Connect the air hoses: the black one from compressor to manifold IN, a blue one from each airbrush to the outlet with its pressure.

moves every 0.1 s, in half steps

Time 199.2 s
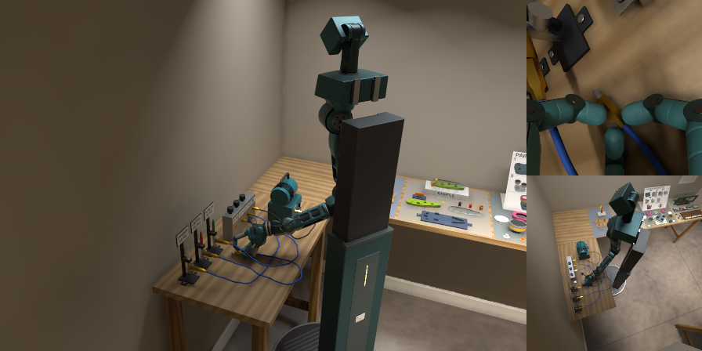C525 R481772632437577499577563500015t500484636i514508636m487508636e589708642

R499506498t500504500i496498500m504498500
Rt500504500i496498500m504498500
Rt500504500i499499500m502499500
Rt500504500i501500500m500500499
Rt500504501
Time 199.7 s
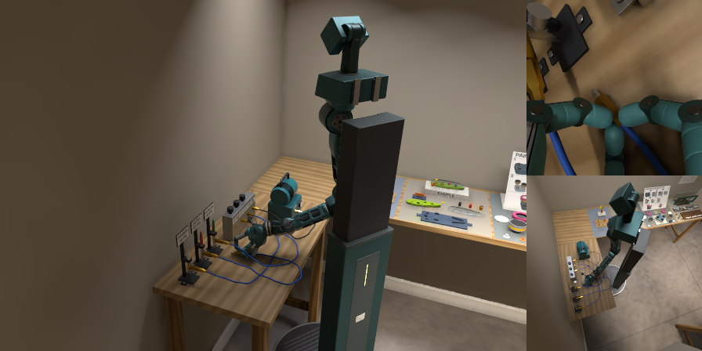C525 R481772632437578500578563501008t500489636i512507637m489506637e589708642

Rt500500499i497499499m503498498
Rt500503497i493496495m508495495
Rt500506495i489494492m512493491
Ri488493491m512493491
hold
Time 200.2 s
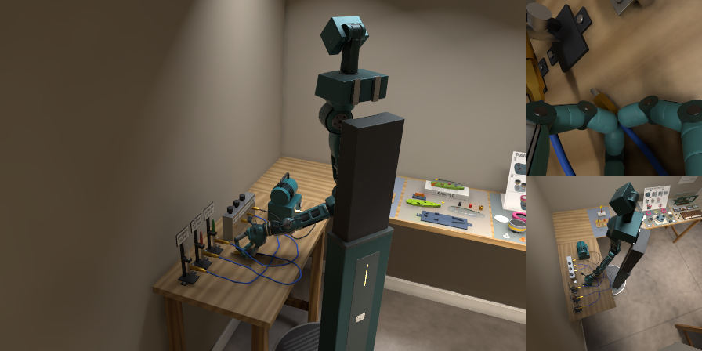C525 R481772632437577500577563501004t500495632i511507636m490506636e589708642

hold
R508502504499502498500
R517498511497506499500
R526496521498512501500t500502500m512493491
R531496527501518502500
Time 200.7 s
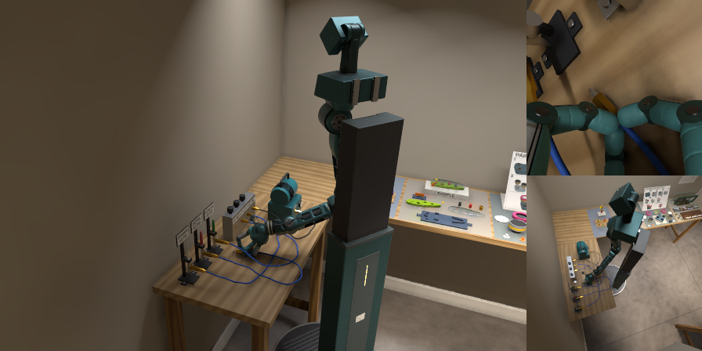C525 R484772634437578502578563496003t500495632i511506636m490506637e592707642

R531498529501524502500t500502499
R531502527500524500500t500503499i488493491m513493490
R522504522500518500500
R515504514500512500500
R506502506502508499500
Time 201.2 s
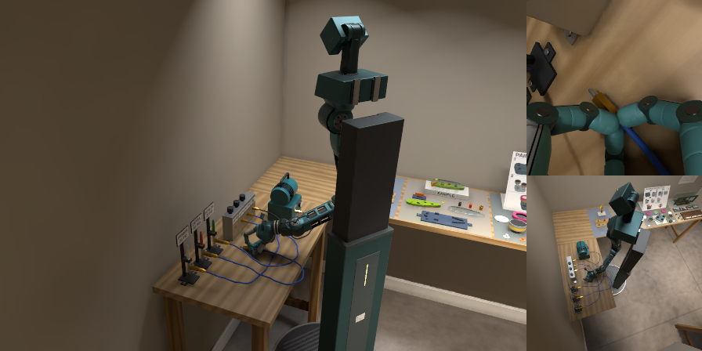C525 R491772641438577513576563483003t500496632i511506637m490506637e596706646

hold
R500500500500500500500
hold
hold
hold
Rt500498501i493496494m508496493
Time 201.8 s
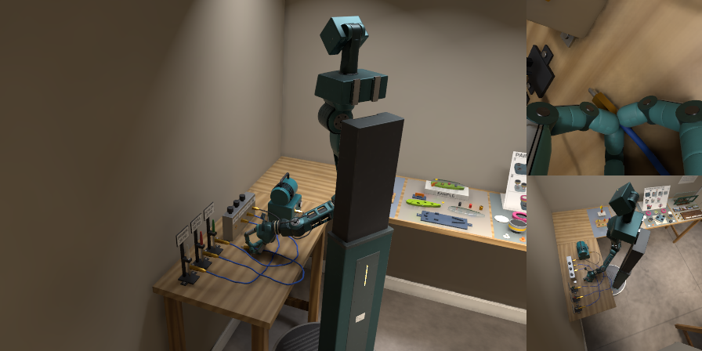C525 R491772641439578514576563483003t500496632i511506637m490506637e596706646

Rt500488503i502501497m498501497
Rt500482504i509505499m491505499
Rt500484504i510506501m489506501
R500500500t500492501i509505502
Ri506504502m495503501
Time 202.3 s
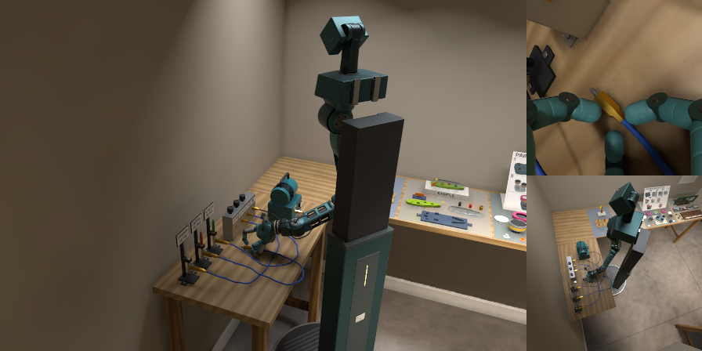C525 R491772641438577514575563482027t500477637i518510635m482511636e595706646

Ri505503502
Rm497502501
hold
Rm498501501
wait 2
R501498502
R501488502i504502502
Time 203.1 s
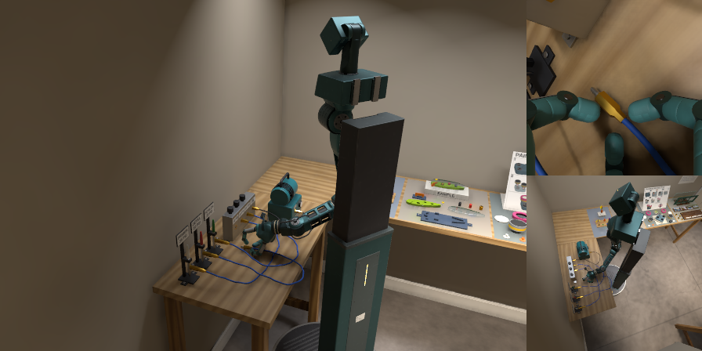C525 R491771641439578514576563482032t500477636i521512636m479512637e596706646

R500472500m500500501
R497462499i499499500m501499500
R492464503499502498500i497498499
R487474505499506496500
R486494503499506496500
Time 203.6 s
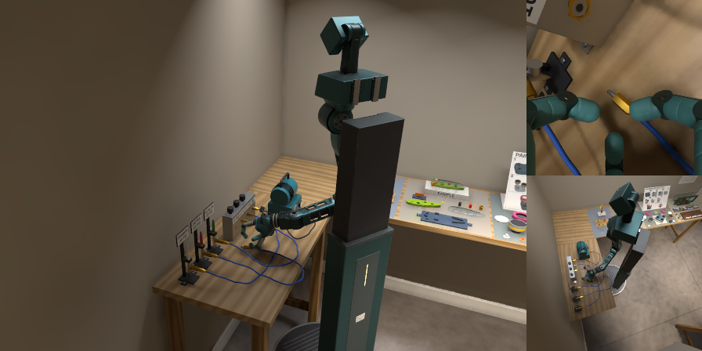C525 R490764642440579515576562481031t500477636i521512637m479512637e597706646

R488510502499504496500
hold
R498504501
hold
hold
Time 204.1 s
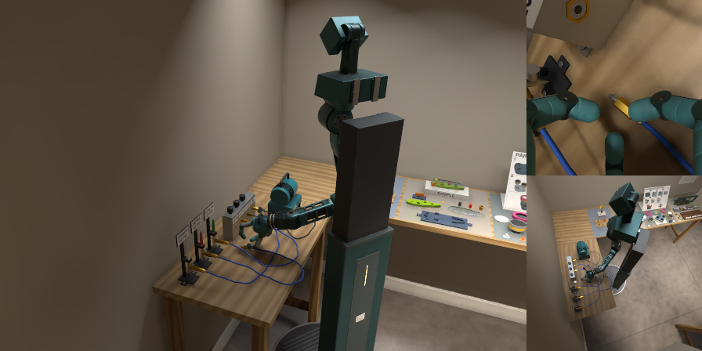C525 R488765642442580515577560479031t500477636i520512637m479512637e595706645

R496512501500496500500
R492526503500492500500
R494528502
R498524501500496500500
R500516500
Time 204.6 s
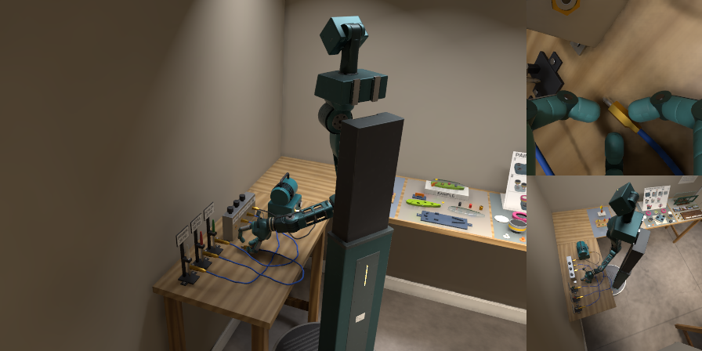C525 R487770642441580513578560482031t500477636i520512637m479512637e594707643

R500508500
R500504500
hold
hold
R500502500t500502500i498499500m503498499
R500504500t500504500i496497500m505497499
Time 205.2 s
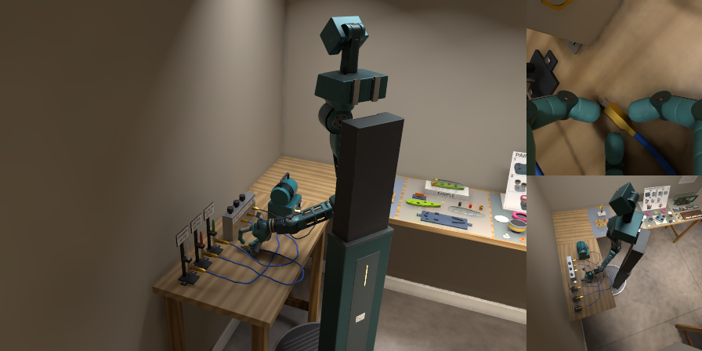C525 R487772642441580513578560483030t500477636i520511636m480512637e593707643

R500506500t500504500
Rt500504500i496498500m504498500
R497506499t500503500i496498500m504498500
Rt500503500i496498500m504498500
Rt500504500i496498500m504498500
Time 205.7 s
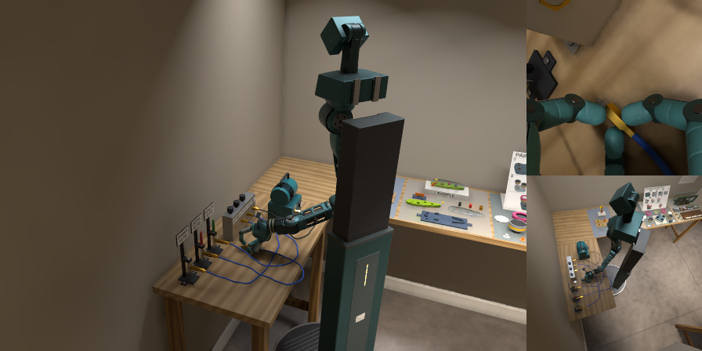C525 R487772643441580513578560483017t500483636i514508636m486508636e593707643

Rt500504500i501500500m499500500
Rt500504500
Rt500504500
Rt500504500
Rt500501498i497498498m504498498
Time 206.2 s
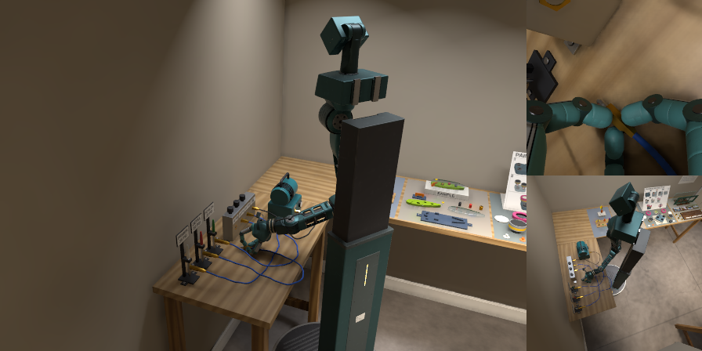C525 R487772642441580513578560483012t500489636i514508636m486508636e593707643

Rt500503496i493496495m508495495
Rt500502497i493496496m507496496
Rt500502499m507496496
Ri492496496m508496495
Ri492495495m509495494
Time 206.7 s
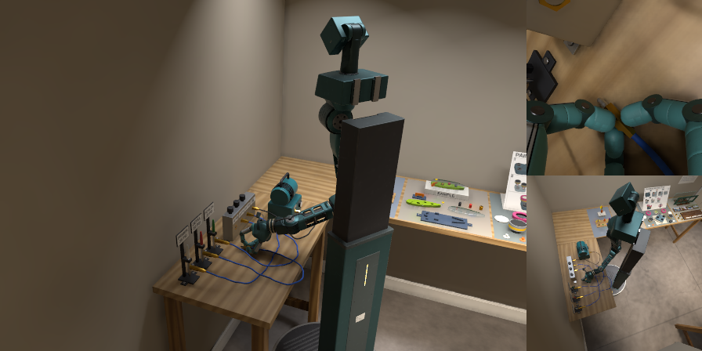C525 R487772643441580513578560483010t500492633i514508636m487507636e593707643

Rt500501500i491495494m509495493
Ri490494493m510494492
R499500498t500502500m511494492
R499496498
R499484498t500501500i489494492m511494491
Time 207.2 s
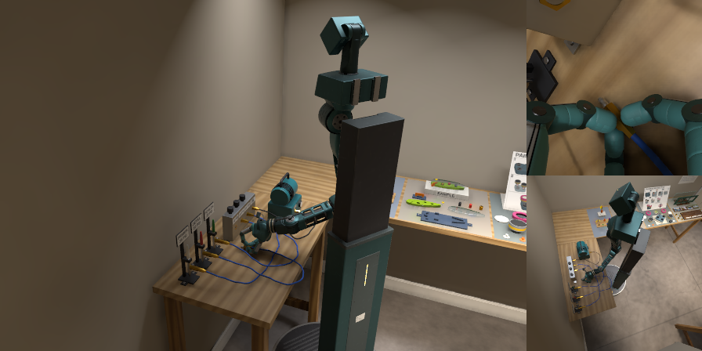C525 R487772642441580513578560483009t500493632i514508636m487507636e593707643

R500474500m511494491
R503466503500502500500t500500501i488494491
R505464509503506503500i488494491
R509462520506512511500t500499501i488494491m512494490
R512464534508518518500i488494491m512494490
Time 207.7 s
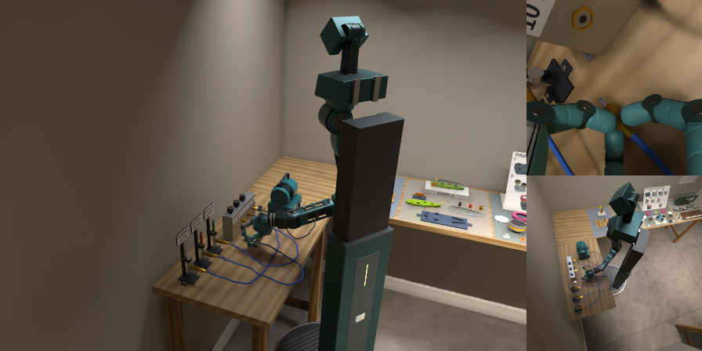C525 R488763645439577517575563480009t500493633i514508636m487507636e597706645

R514470546508520523500i488494491m512495490
R511476551506518523500i488495492m511495491
R499486545505512520500i488495492m512495491
R484496533505506513500i488495491m512495491
R476502521t500500501i488494491m512495491
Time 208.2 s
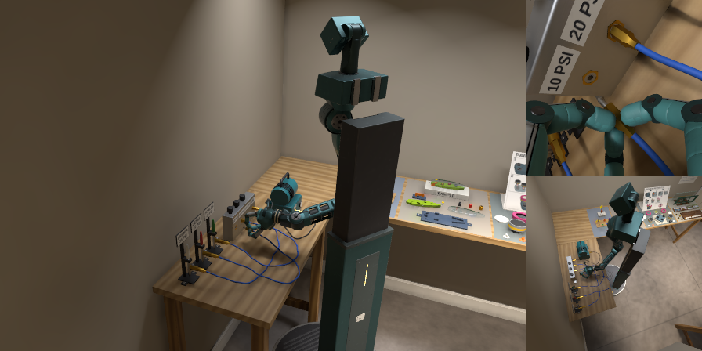C525 R489758656429564529559576475009t500492633i514508636m487507636e599705642

R477504512i488495491m512495490
R486504507i488495491m512495490
Ri488495491m512495491
Ri488495491m512495491
Ri488495491m512495490
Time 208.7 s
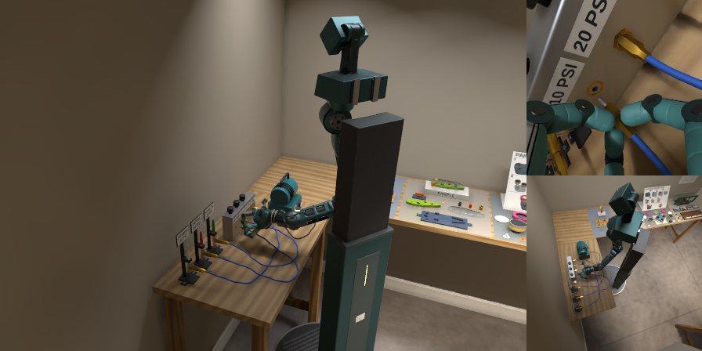C525 R485758658429564530559577475009t500492633i514508636m487507636e596706641

Ri488495491m512495490
Ri488495491m512495490
Rt500500501i488495491m512495490
R498500501i488495490m512495490
R491502503497500499500i488495490m512495490
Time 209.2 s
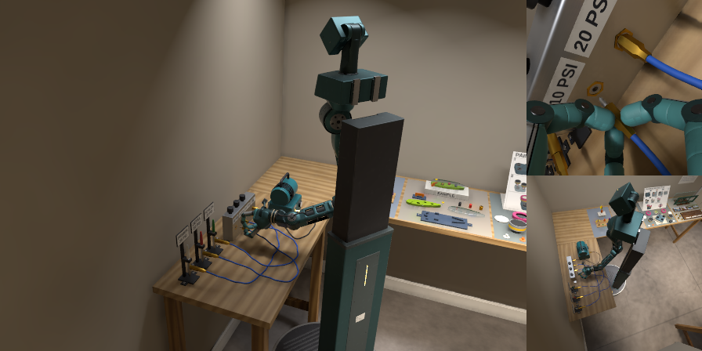C525 R485758658429564529559577475010t500491634i514508636m487507636e596706641

R485504505497500497500i488495491m512495490
R483504506499498496500i488495491m512495490
R483502506i488495491m512495490
R483500506i487495491m512495490
R487498505i487495491m512495490
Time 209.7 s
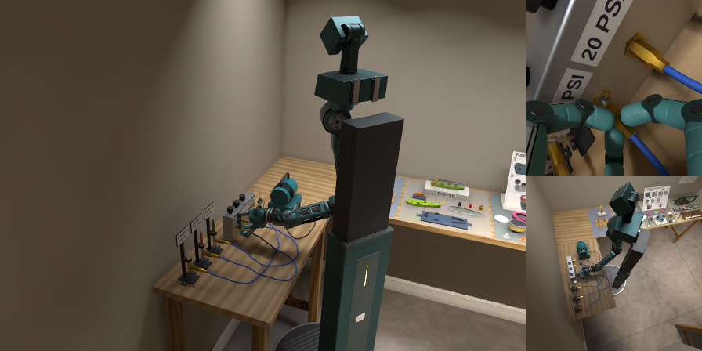C525 R480759660430566528561575475010t500491634i514508636m487507636e592707639

R492496503i487495491m512495490
R494494502i487495491m512495490
Ri487495490m512495490
Rt500503497i490494493m510494493
hold
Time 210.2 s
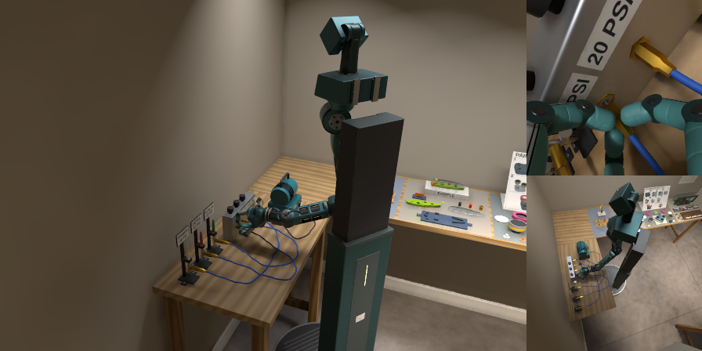C525 R480759660430566528561575475009t500493633i514508636m487507636e591708639

Rm510494492
Rt500505496i484491486m516491486
R498498501t500511491i475486475m524486474
R494498502t500514489i472484469m528484468
R492498503t500511492i471484468m528484467
R489498504t500505500i471484467m529484466
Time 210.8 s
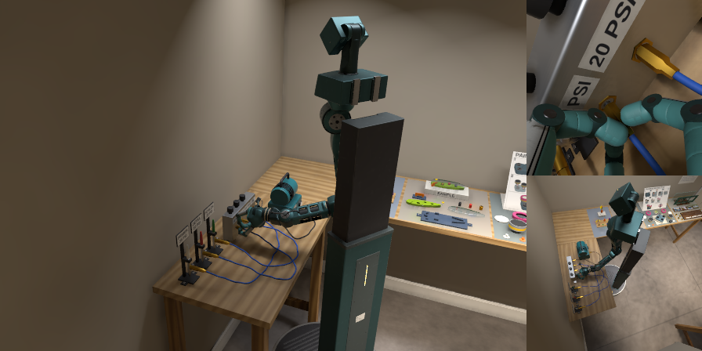C525 R479759660430566528561575475007t500505622i514508636m487507636e590708639

R487498506t500496509i470484466m529484465
R484496508t500499504i472484469m527484469
R478494510
R472494512
R467494514
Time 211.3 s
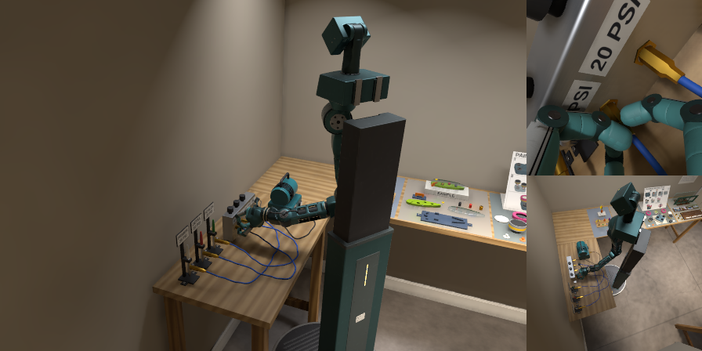C525 R478759661431567528562574475008t500507620i514508636m488507636e588708638

R465494514
R463492515t500498506i472484470
hold
hold
R474492511t500498507
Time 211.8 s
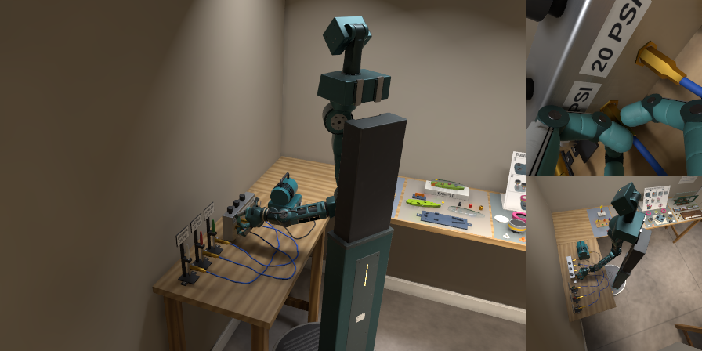C525 R477759661431567528562574475008t500507619i514508635m488507635e588708638

R487492505
R496492501
R506494498
R508494497t500498506
R509494497i472484468
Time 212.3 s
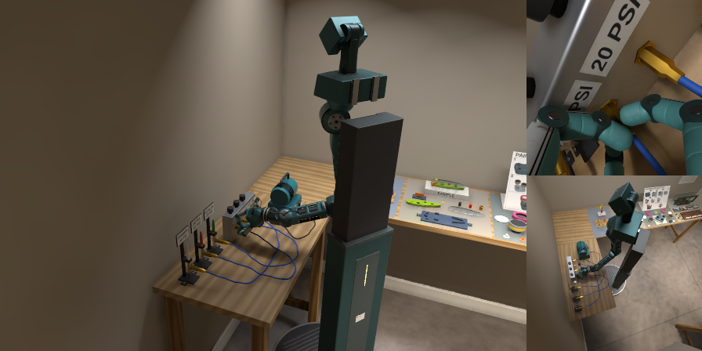C525 R478759661430566528561575475008t500507621i513508637m488507637e590708639

R509496497m527484468
Rt500499504m527484467
R509496497
hold
R508496497t500498504m527485468
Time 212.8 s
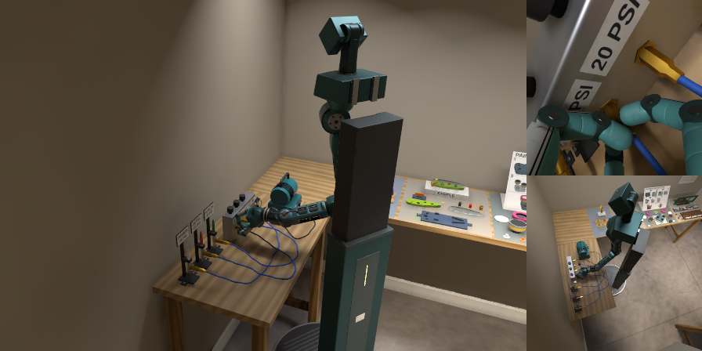C525 R478759661430566528561575475007t500507621i513508637m488507637e590708639

R504496499t500492508i478488477m521488477
R500496500t500480513i493496492m506497492
R494496502t500476514i505503499m493504499
R492498503t500475512i507504499m491505499
Rt500476510i508504501m491505501
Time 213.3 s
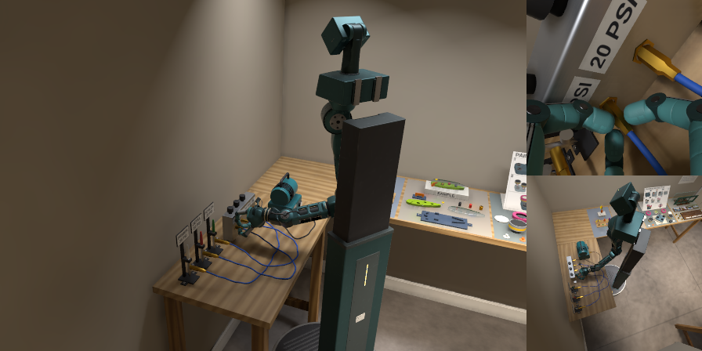C525 R479759660430566528561576475019t500489631i518510636m482510636e590708639

R485498505t500476509i504503501m495503501
Rt500477508m499501500
R481494507t500477508m501500500
R485488505t500476508i499500500
R491480503t500477508
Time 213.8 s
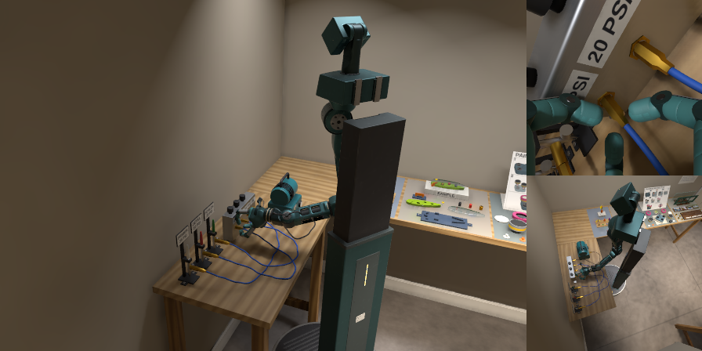C525 R480758660429565528560576476030t500478634i520512636m480512636e591708639

R500466500t500478508
R509454497499502498500
R521444486502506499500t500488505
R538440476504508499500t500503500
R552428473t500515496
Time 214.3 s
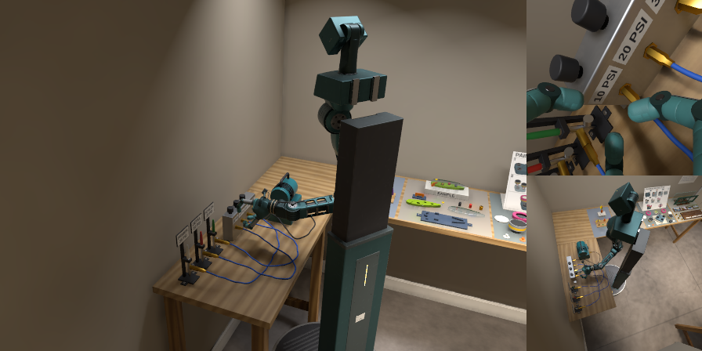C525 R486743656430564532558577475040t500462641i520512636m480512636e599705643

R557418476t500516495
R557418480497498499500
R550426485497494497500
R535446492497494497500t500502500
R520466495497496499500t500501500
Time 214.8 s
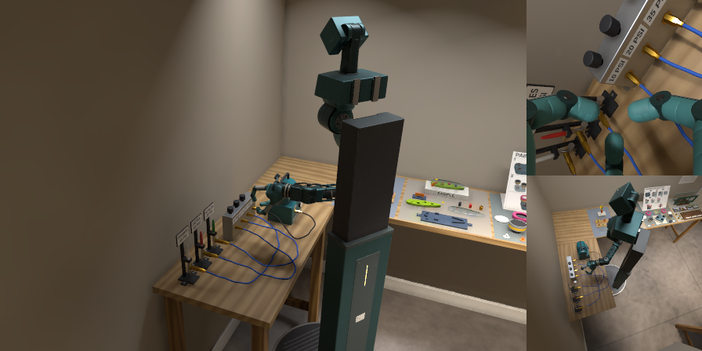C525 R499725652430566529561575475030t500476637i520512636m480512636e611699654

R509484497
hold
hold
hold
hold
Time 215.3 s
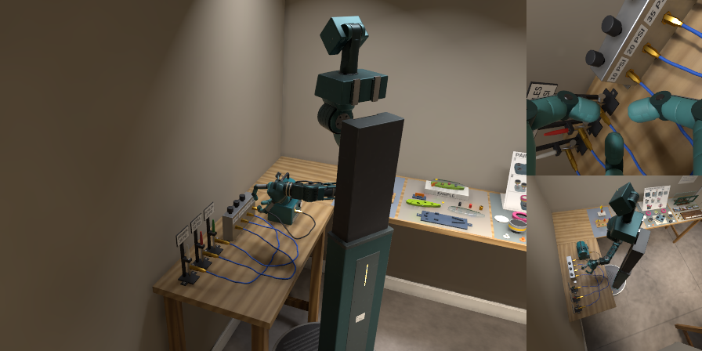C525 R500724651430566528561575475030t500477636i520512636m480512636e612698655

hold
hold
hold
hold
hold
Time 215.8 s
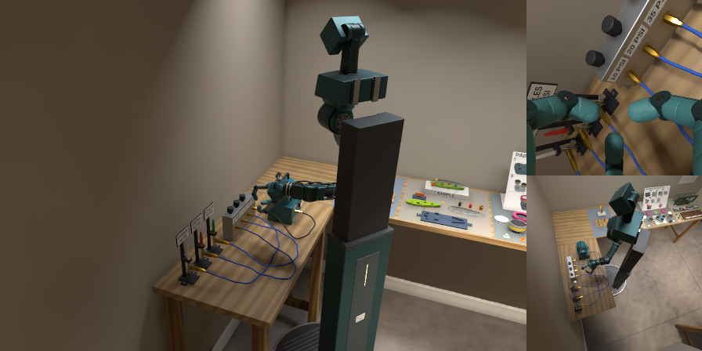C525 R500724651430566528561575475030t500477636i520512636m480512636e612698655

done
